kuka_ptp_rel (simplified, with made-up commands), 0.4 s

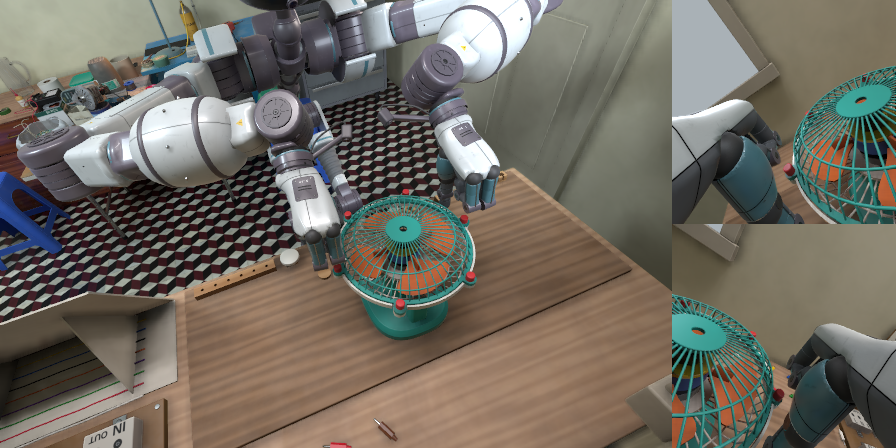R joints 134 45 -87 115 45 -86 80, 817 -132 998, 29 -5 -96, 94 -17 29, 45, tips 22 -14 152, 31 54 79, 8 49 80. L joints 148 46 -104 115 51 -70 81, 818 131 997, 29 1 -96, -96 -3 -29, 44, tips 22 14 152, 30 -52 80, 7 -50 80. Torso joints 274. Base. Camera 1143 -180 1454, -67 14 -73, 35 93 -13

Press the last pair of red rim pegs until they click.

R: PTP_REL {A1 -1.21, A2 3.75, A3 1.19, A4 -8.53, A5 9.32, A6 22.33, A7 -24.30}
R: GRIP(45.3)
L: PTP_REL {A1 1.30, A2 2.96, A3 1.78, A4 3.89, A5 3.60, A6 5.21, A7 -7.22}
L: GRIP(43.7)
SET_torso({t1 -1.0})
